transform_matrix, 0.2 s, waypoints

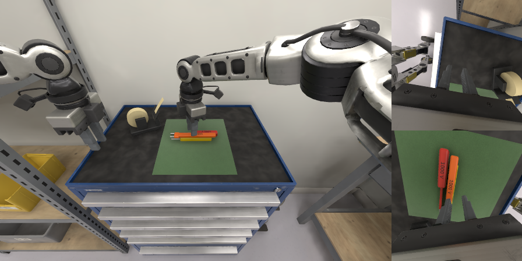R 525 13 70, 0 1 -100, -92 -40 0, 25. L 410 270 122, 0 0 -100, 100 0 0, 24. Base. Head 0 40. Camera 125 0 402, 77 0 -64, 0 -100 0
right matrix: 0.397 -0.918 0.001 0.525 -0.918 -0.397 0.005 0.013 -0.004 -0.003 -1.000 0.070; gripper: 0.025
left matrix: -0.003 1.000 -0.001 0.410 1.000 0.003 0.000 0.270 0.000 -0.001 -1.000 0.122; gripper: 0.024
base: 0.000 0.000 0.000
head: 0.000 0.700

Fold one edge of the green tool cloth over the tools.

right matrix: 0.733 -0.681 -0.002 0.506 -0.681 -0.733 0.004 -0.004 -0.004 -0.002 -1.000 0.071
left matrix: -0.003 1.000 -0.001 0.410 1.000 0.003 0.002 0.270 0.002 -0.001 -1.000 0.122
